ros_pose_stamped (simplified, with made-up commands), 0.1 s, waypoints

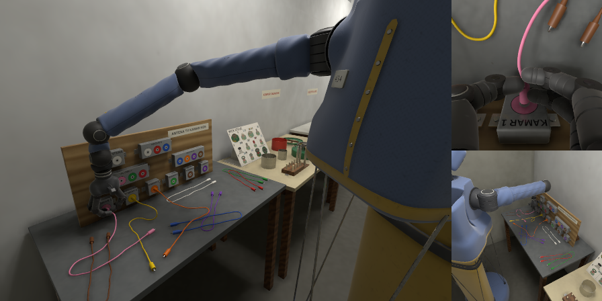R 891 -422 59, 7 -8 -99, 79 61 1, 0, tips 0 -15 161, 15 2 160, -15 12 161. Base. Camera 501 461 610, -13 -94 -31, -99 13 0
pose: {position: {x: 0.8914, y: -0.4220, z: 0.0586}, orientation: {x: 0.442, y: 0.896, z: -0.019, w: 0.049}}
gripper: {position: 0.0000}
thumb: {thumb_x: 0.0000, thumb_y: -0.0148, thumb_z: 0.1606}
index: {index_x: 0.0152, index_y: 0.0023, index_z: 0.1604}
middle: {middle_x: -0.0152, middle_y: 0.0116, middle_z: 0.1612}
base: {forward: 0.0000, left: 0.0000, turn_left: 0.000}

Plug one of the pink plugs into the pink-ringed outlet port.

pose: {position: {x: 0.8994, y: -0.4320, z: 0.0575}, orientation: {x: 0.442, y: 0.895, z: -0.019, w: 0.046}}
thumb: {thumb_x: 0.0000, thumb_y: 0.0093, thumb_z: 0.1425}
index: {index_x: 0.0152, index_y: -0.0148, index_z: 0.1482}
middle: {middle_x: -0.0152, middle_y: -0.0096, middle_z: 0.1488}
base: {forward: 0.0000, left: -0.0001, turn_left: 0.000}
